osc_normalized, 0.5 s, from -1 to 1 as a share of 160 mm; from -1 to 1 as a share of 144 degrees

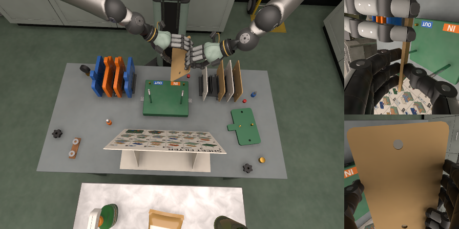R 430 59 230, 1 75 -66, -2 66 75, 109, tips 0 -64 146, 23 62 147, 0 62 147, -23 62 148. L 505 98 266, 1 -78 -63, 0 63 -78, 0, tips 0 10 144, 23 -7 147, 0 -7 147, -23 -7 146. Base. Camera 987 32 906, -37 1 -93, -4 100 3

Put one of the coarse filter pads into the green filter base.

[0.000, 0.000, 0.000, 0.000, 0.000, 0.000, -0.49, 0.000, 0.000, 0.000, 0.000, 0.000, 0.000, 0.000, 0.000, 0.000, 0.000, 0.000, 0.000, -0.002, 0.040, 0.042, 0.000, 0.001, 0.003, 0.79, 0.000, 0.059, 0.004, 0.000, -0.062, 0.002, 0.000, -0.062, 0.002, 0.000, -0.056, 0.002, 0.000, 0.000, 0.000]
